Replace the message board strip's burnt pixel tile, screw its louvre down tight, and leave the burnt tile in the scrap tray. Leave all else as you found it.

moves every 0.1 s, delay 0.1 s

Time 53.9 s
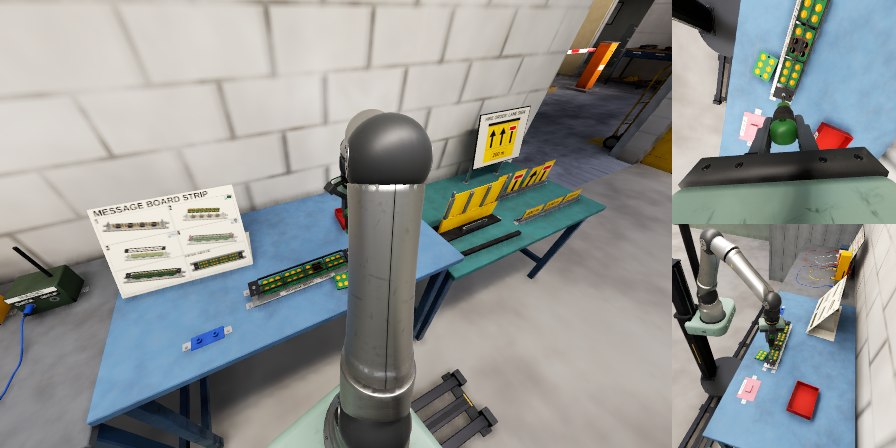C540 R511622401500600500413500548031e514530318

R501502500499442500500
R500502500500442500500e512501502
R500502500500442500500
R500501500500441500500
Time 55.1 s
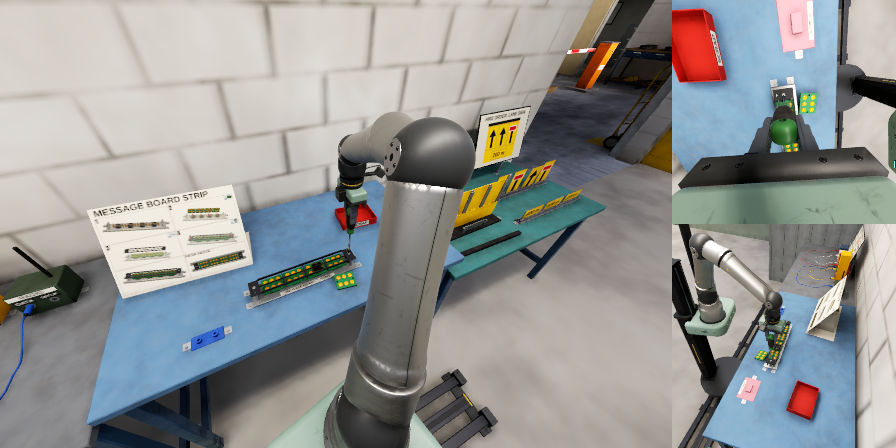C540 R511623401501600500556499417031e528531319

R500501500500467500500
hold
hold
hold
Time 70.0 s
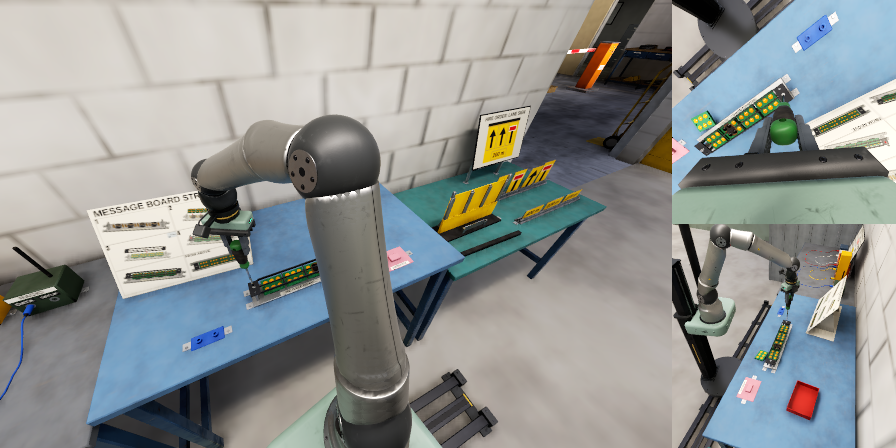C540 R433622365499600499405500530031e498529312

R499500500500558500500
R500500500500558500500
R500500500500557500500
R500500500501557500500
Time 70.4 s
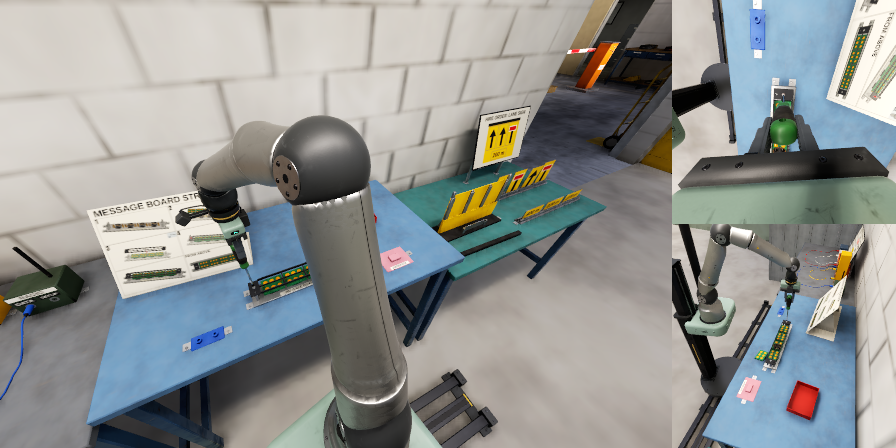C540 R433622366499600500463500593031e494528309

R500500500501553500500
R500501500500533500500e499500499
R500504500
R501505500
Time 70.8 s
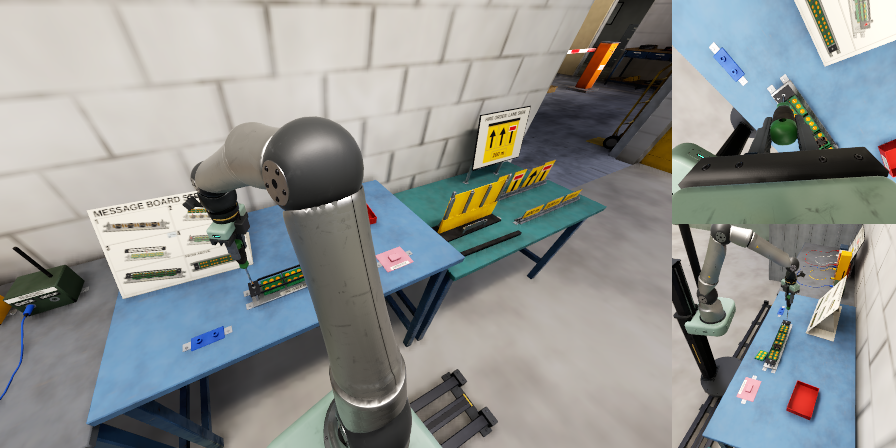C540 R433623365499600501514499599031e493528308

R500505500500496500500
R500505500500476500500
R500505500500453500500
R500503500500444500500
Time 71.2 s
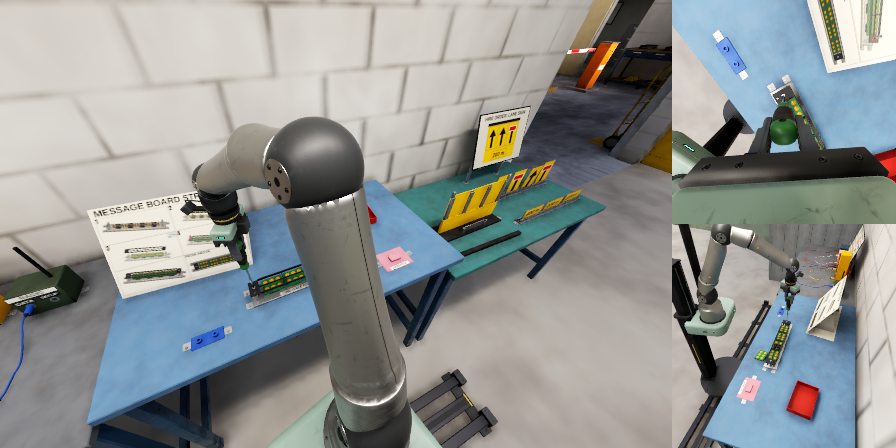C540 R433623365499600500477499597031e494528309

R500503500500442500500
R500503500500441500500e508503510
R500503500500441500500
R500503501500442500500
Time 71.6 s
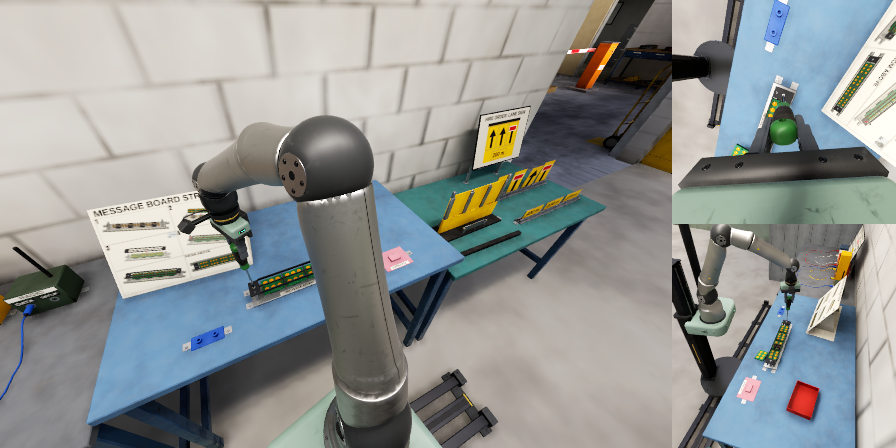C540 R433623365499600499410499544031e497529313

R500503501500442500500
R500503501500441500500
R500503501500441501500e510504512
R500503501501442501500
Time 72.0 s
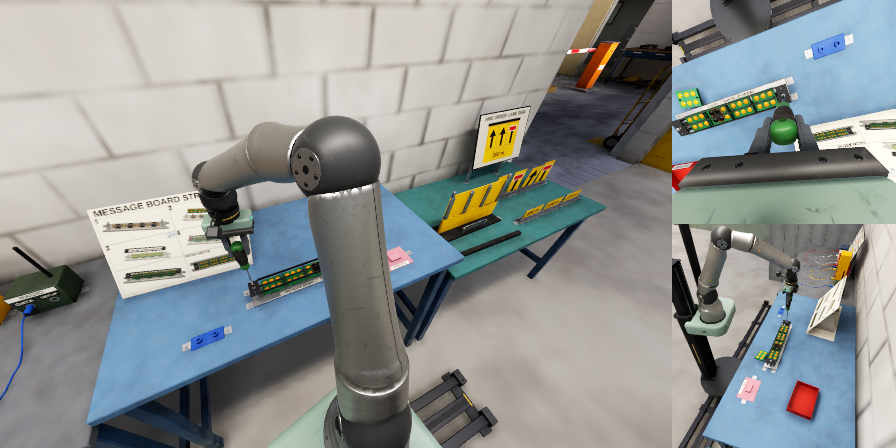C540 R433623365500600498409499458031e500530317

R500503501501442501500
R500503501501441501500e510506513
R500503501500441501500
R500503501500442501500
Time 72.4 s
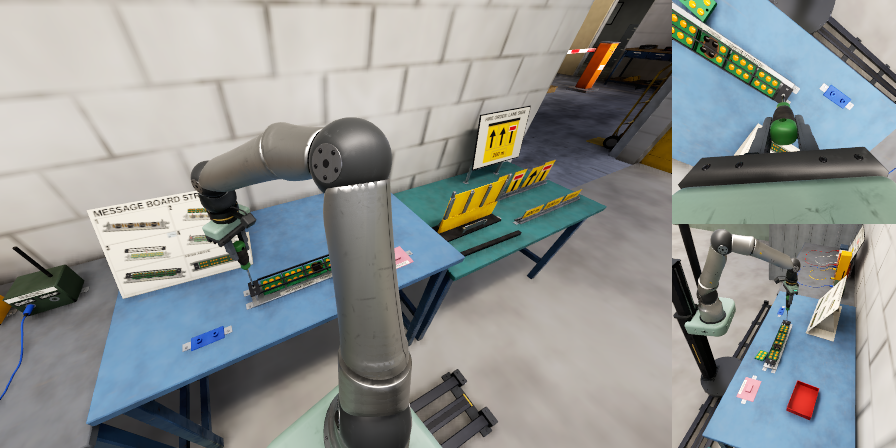C540 R433623365501600498475499403031e504533322

R499503500501442501500
R499503500500441501500e513509517
R499503501500441501500
R500503501500442501500
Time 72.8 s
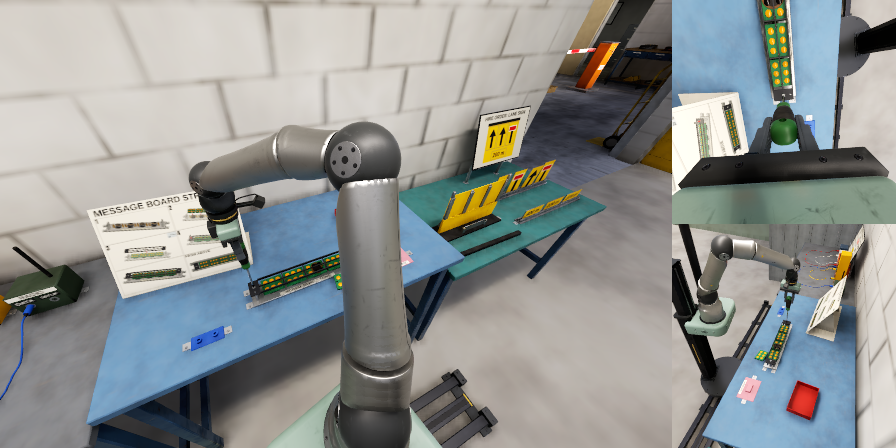C540 R433623365502600500559498420031e509536328

R500503500500442501500e515515521
R500503500499441501500
R500503501499446501500
R500503500499466501500
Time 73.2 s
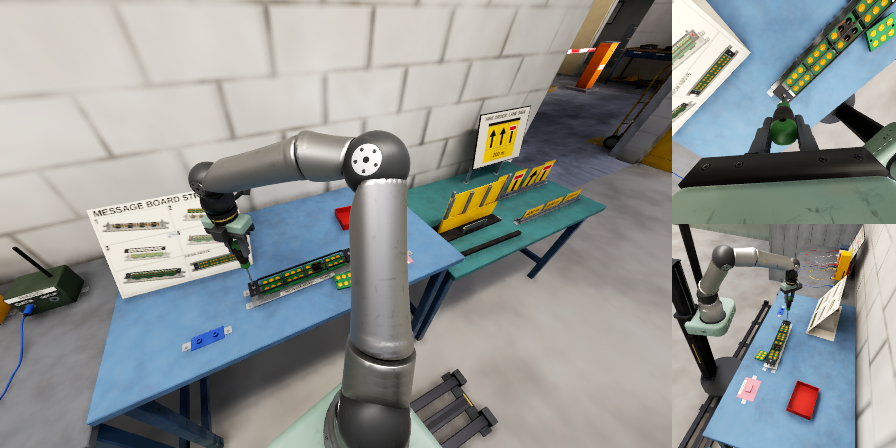C540 R433623365501600501600499493031e515542337

hold
hold
hold
R499499500
R499495500500503500500
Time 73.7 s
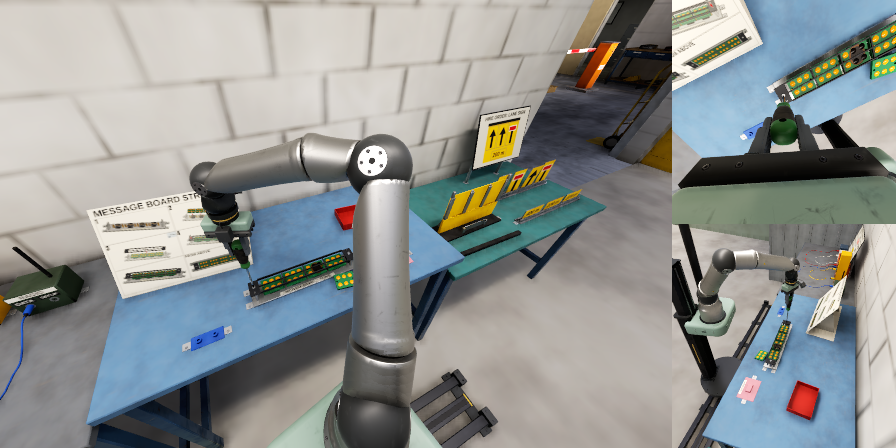C540 R433623366501600501600499503031e516543338

R500494500500524500500
R500497499500546500500
R500499500500556500500e489486482
R500500500500557500500
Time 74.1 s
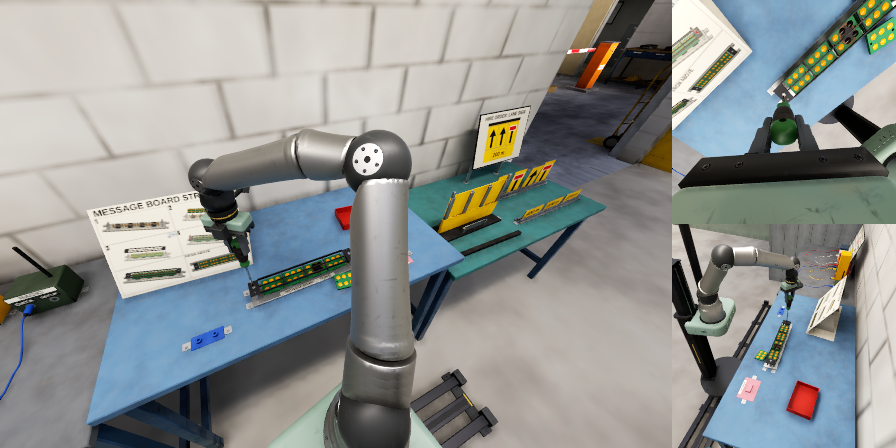C540 R433621365501600500590499456031e512538331

R500500500500557500500
R499499500501557500500
R500499500500557499500e489492485
R501500500500557500500
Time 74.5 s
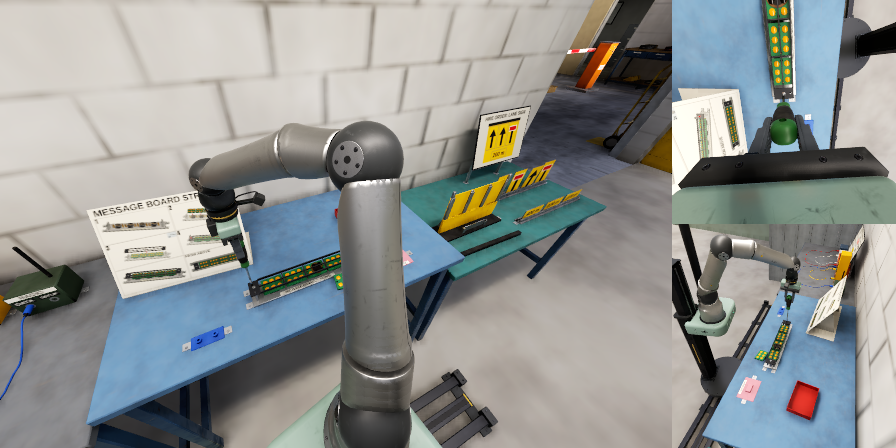C540 R433621365501600500523499403031e507533324

R500500500500558500500
R500499499500558500500
R500500500500557500500e493495490
R500500500500557500500
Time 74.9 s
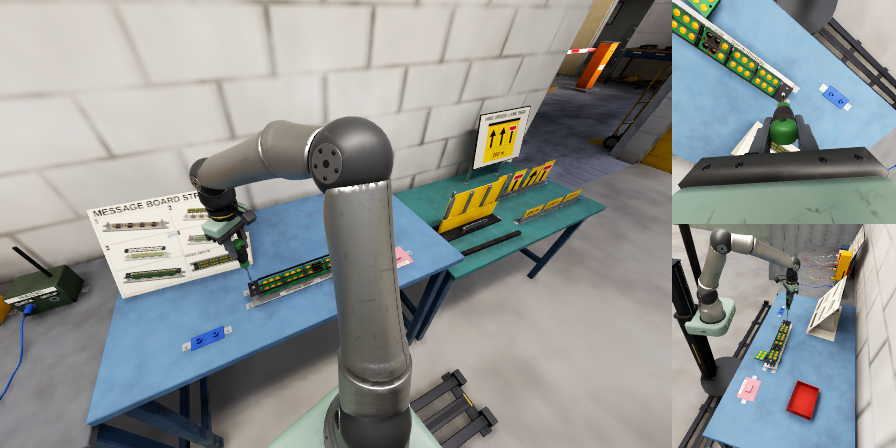C540 R433621365500600499439499421031e502530318

R500500500500557500500
R500500500500557500500
R500499500500558500500
R500499500500557500500
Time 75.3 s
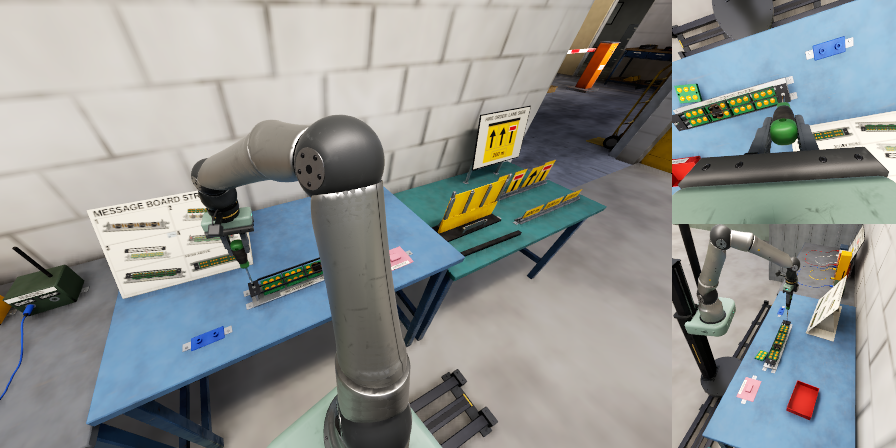C540 R433622365499600499400499498031e498529313

R500500500500557500500e496498494
R500500500500558500500
R500500501500558500500
R499500500500557500500
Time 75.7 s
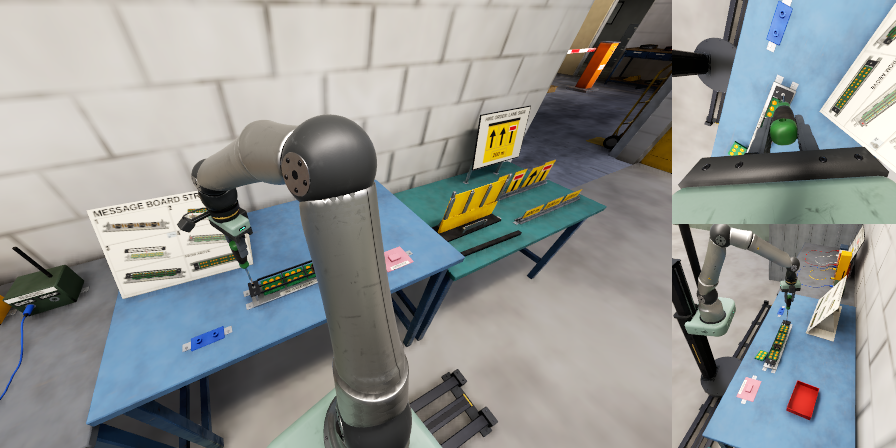C540 R433622365499600500435499576031e496528310

R500500500500557500500
R501500500500553500500
R500501500501533500500
R500504500
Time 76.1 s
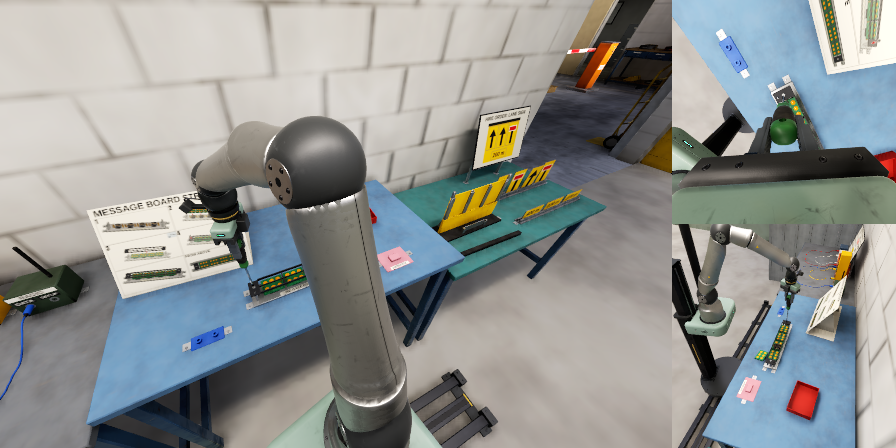C540 R433622366499600501510499599031e493527307

R500505500500502500500
R500505500499496500500
R500504500500475500500
R500503500500453500500e507502508
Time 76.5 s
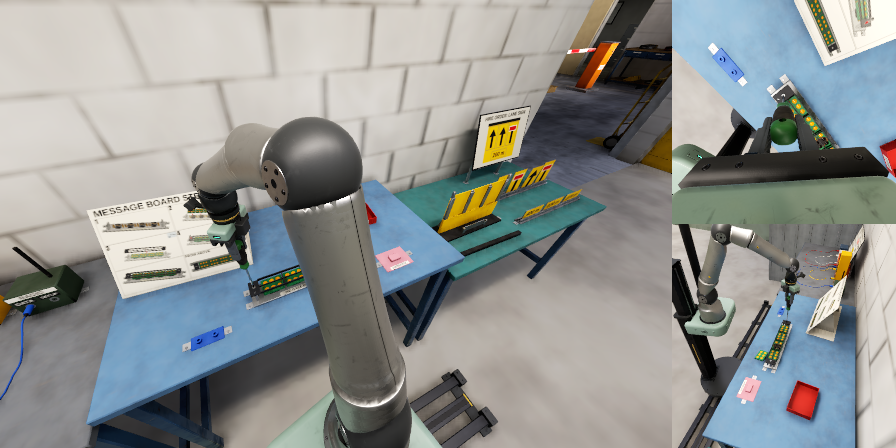C540 R433623366499600501506499600031e493528308

R500503500500444500500
R501503501500442500500
R500503500500441500500
R500503501500441500500
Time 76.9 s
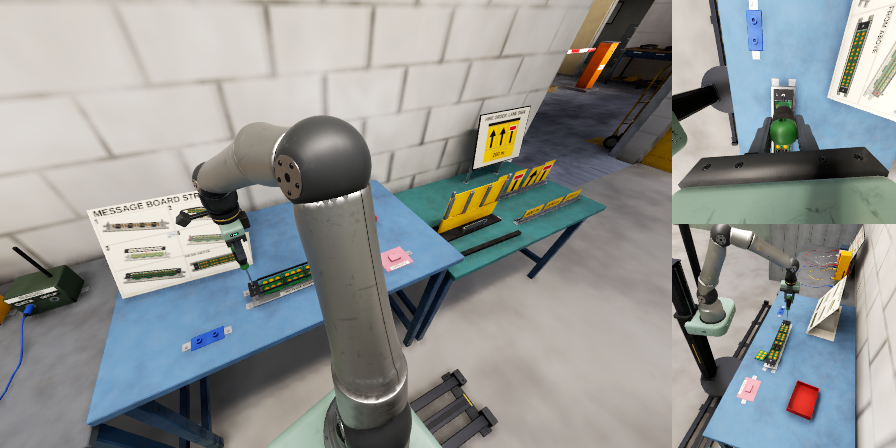C540 R433623365499600500430499571031e496528312

R500503501500442500500e508503511
R500503500501442500500
R501503501500441501500
R500503501500441501500
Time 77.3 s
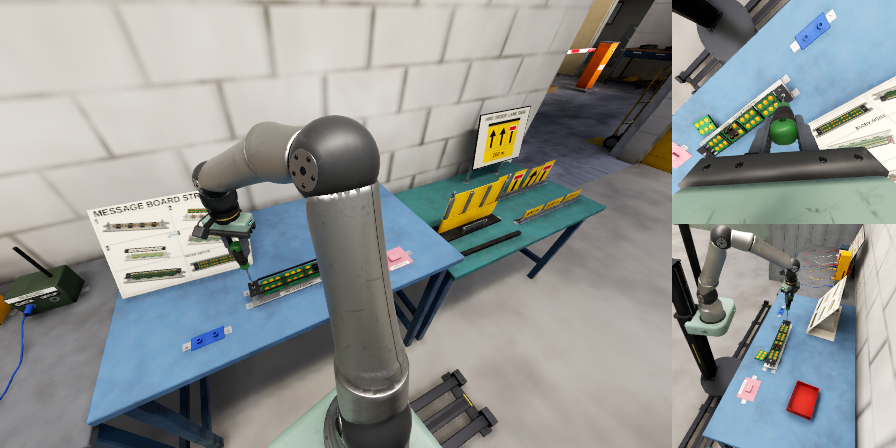C540 R433623365499600498400499491031e500530316

R500503501500442500500e510505513
R500503500501442500500
R500503501500441501500
R500503501500441501500e511507515
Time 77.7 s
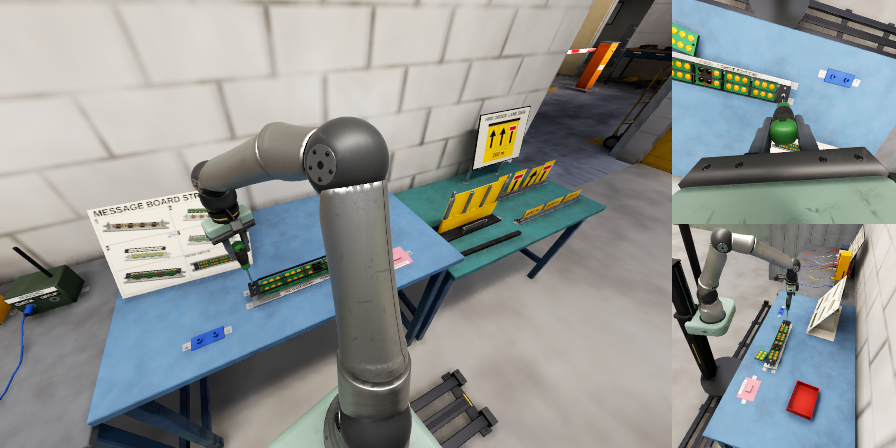C540 R433623365501600498445499417031e503532321

R500503501500442501500
R500503501500442501500
R499503500500441501500e513510517
R499503500500441501500
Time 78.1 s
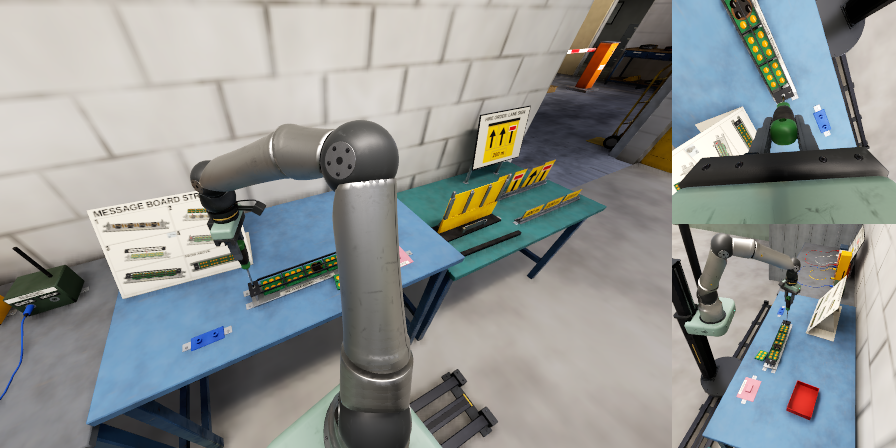C540 R433623366502600499530498404031e508535328

R500503500500442501500
R500503500500441501500e515514520
R500503501500441501500
R500503501499446501500
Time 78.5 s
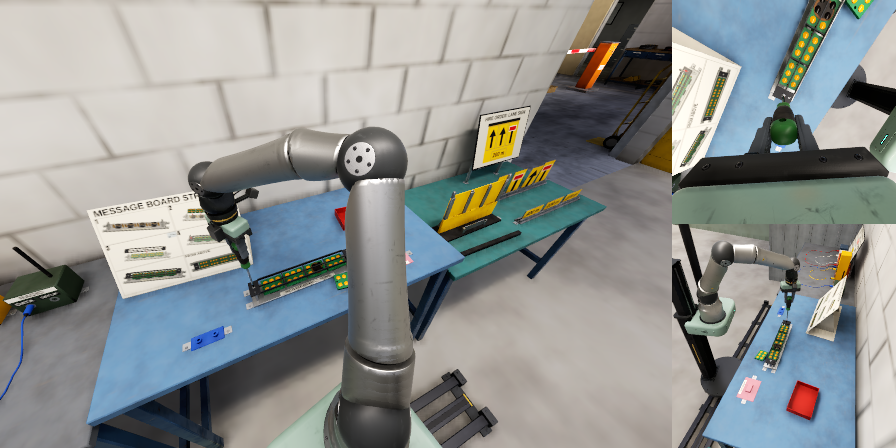C540 R433623365502600501593499463031e514541335

R500503501499466501500
hold
hold
hold
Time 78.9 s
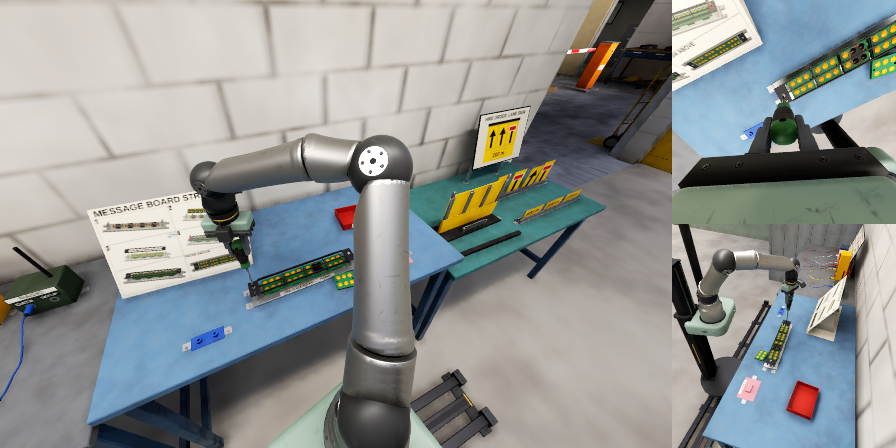C540 R433623366501600501600499503031e516544338

R499498500500499500500
R499494500500503500500
R500494499500524500500
R500498499500547500500e491487484
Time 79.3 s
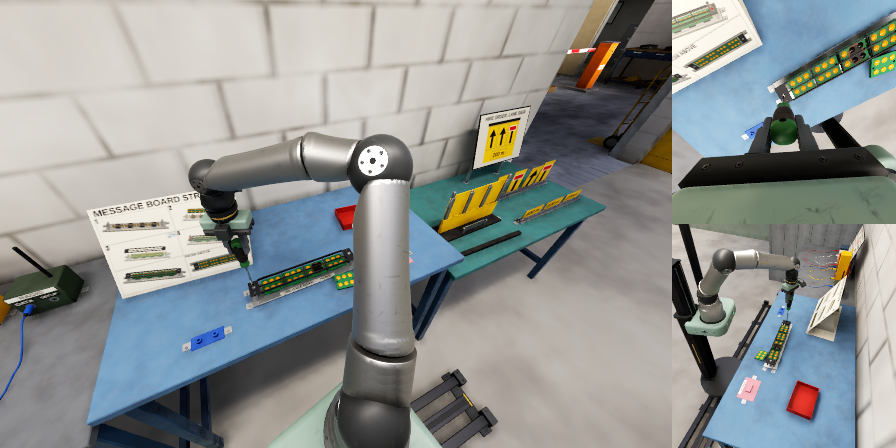C540 R433621365501600501599499487031e515541336

R500500500501556500500
R500500501500557500500
R500499500500557500500e488489483
R500499500500557500500
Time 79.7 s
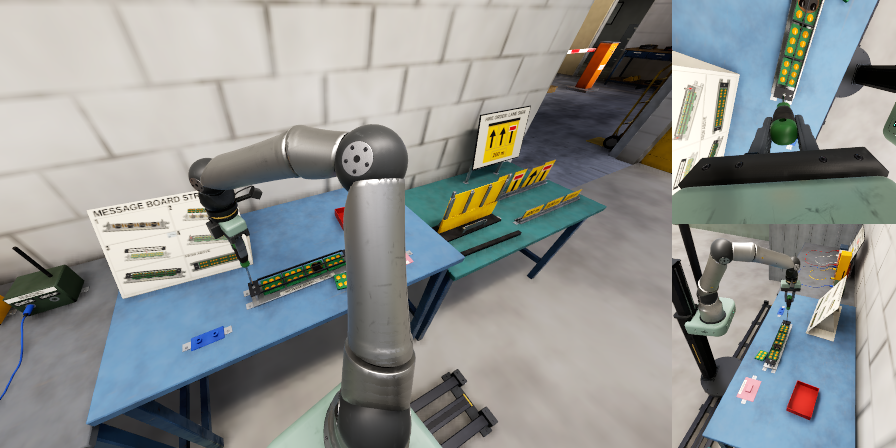C540 R433621366501600500554499416031e510536328

R500499500500557500500
R500499499500557499500
R500500500500558499500e490494488
R500500500500557500500
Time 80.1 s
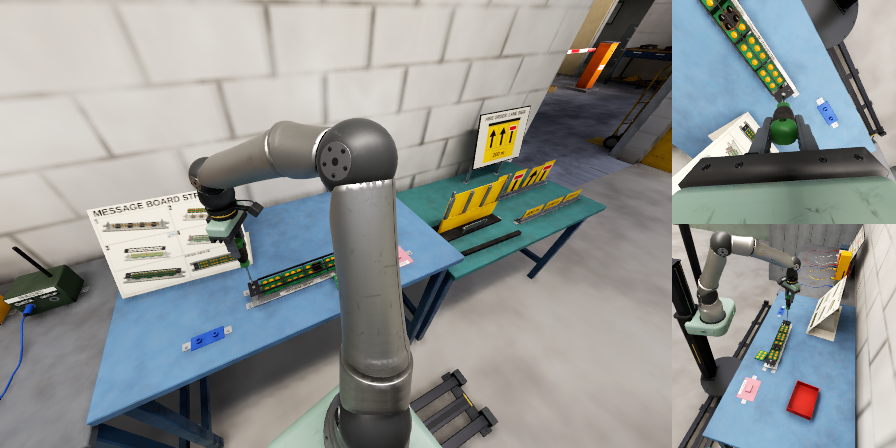C540 R433621365501600499468499405031e505532321

R500500500500557500500
R500500500500557500500
R500500500500557500500
R500499500500557500500e494496491
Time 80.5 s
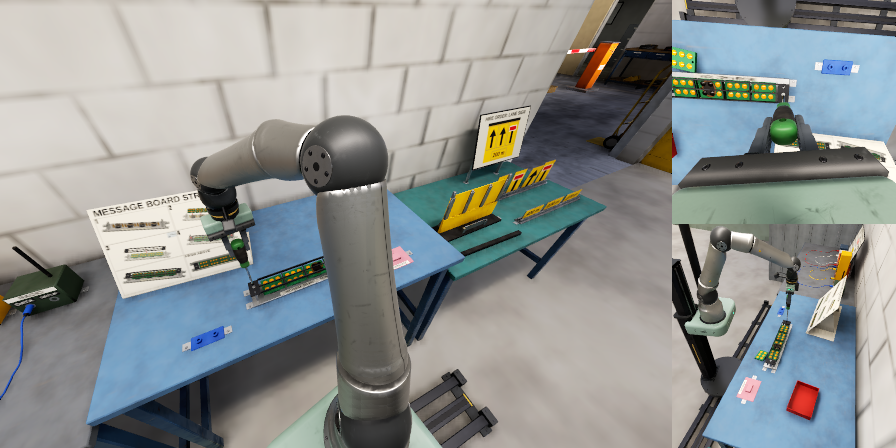C540 R433621365500600498406499465031e500530316

R500499500500558500500
R500500500500558500500
R500500499500557500500
R500500500500557500500
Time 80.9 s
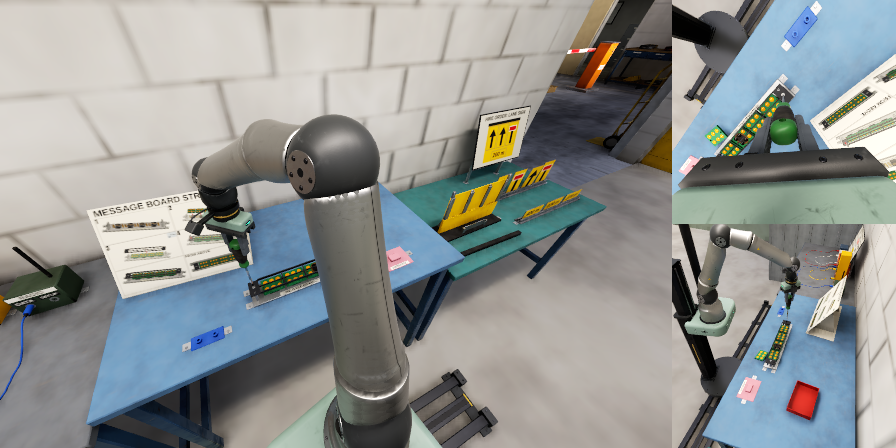C540 R433621365499600499414499551031e497528311

R500500501500557500500e496498494
R500500500500557500500
R500500500500558500500
R500500500500553500500
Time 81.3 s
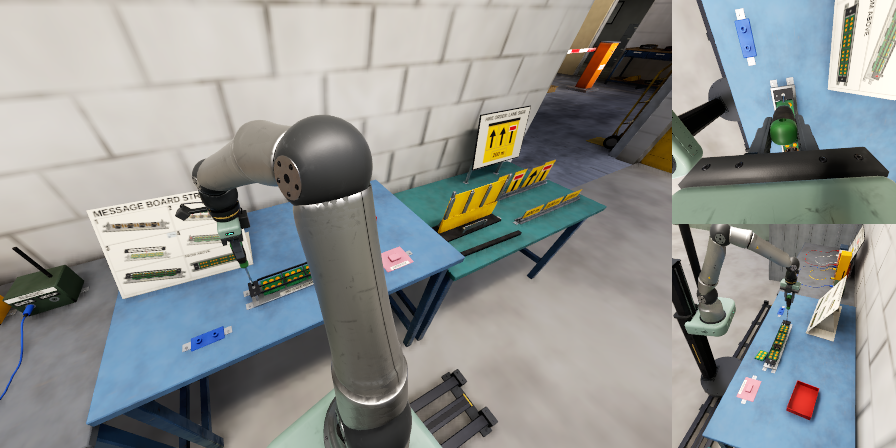C540 R433621366498600500485499599031e495528308

R500502500500532499500
R500504500500511499500
R500505500
R500504500500496500500
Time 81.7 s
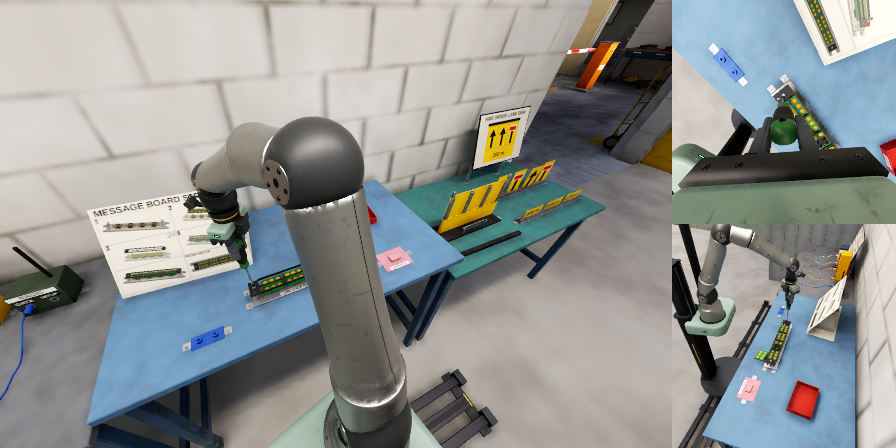C540 R433623366499600501514499599031e493528308

R500504500500475500500
R500503500500453500500e507502508
R500503500500444500500
R501503501500442500500
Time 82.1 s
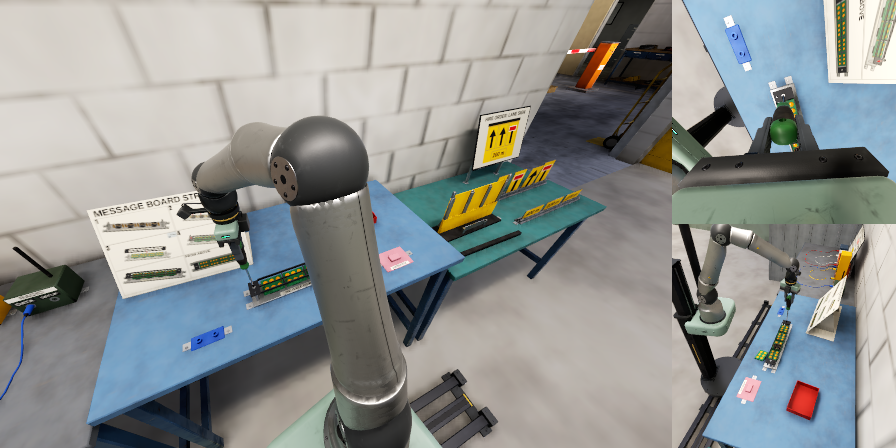C540 R433623365499600500457499590031e495528310

R500503500500442500500
R500503501500442500500
R501503501500441500500e508503511
R501503501500441501500
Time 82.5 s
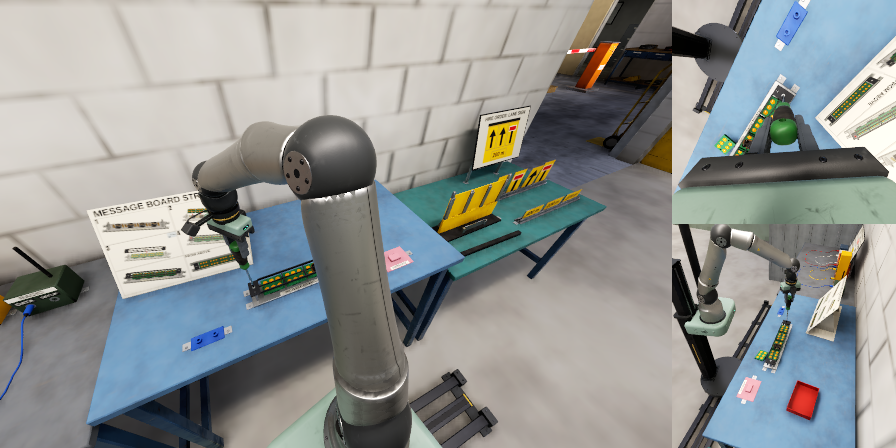C540 R433623365499600498403500524031e498529314

R501503501500442501500
R500503500501442500500
R500503500501441500500e509506513
R500503501500441500500
